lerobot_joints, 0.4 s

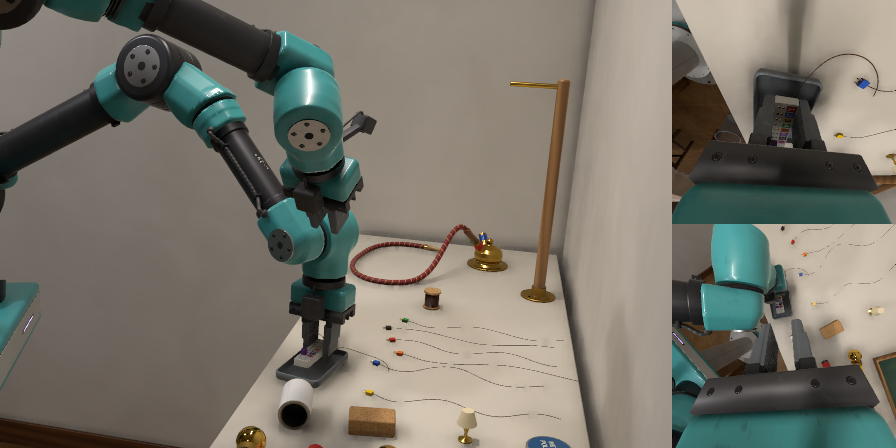R joints -4 25 92 14 49 -61, 647 -228 288, 24 52 -82, 82 -56 -11, 21. L joints -29 63 82 -22 47 104, 662 -95 35, -1 -2 -100, 84 -54 0, 24. Camera 492 -1275 575, 15 95 -27, 99 -14 5
{"right_j1.pos": -3.9, "right_j2.pos": 25.3, "right_j3.pos": 91.5, "right_j4.pos": 14.4, "right_j5.pos": 49.0, "right_j6.pos": -60.6, "right_grip.pos": 22, "left_j1.pos": -29.4, "left_j2.pos": 63.0, "left_j3.pos": 82.2, "left_j4.pos": -22.1, "left_j5.pos": 47.2, "left_j6.pos": 103.9, "left_grip.pos": 26}

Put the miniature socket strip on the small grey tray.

{"right_j1.pos": -3.9, "right_j2.pos": 25.3, "right_j3.pos": 91.5, "right_j4.pos": 14.4, "right_j5.pos": 49.0, "right_j6.pos": -60.6, "right_grip.pos": 22, "left_j1.pos": -29.1, "left_j2.pos": 63.6, "left_j3.pos": 82.2, "left_j4.pos": -22.3, "left_j5.pos": 46.5, "left_j6.pos": 104.1, "left_grip.pos": 0}
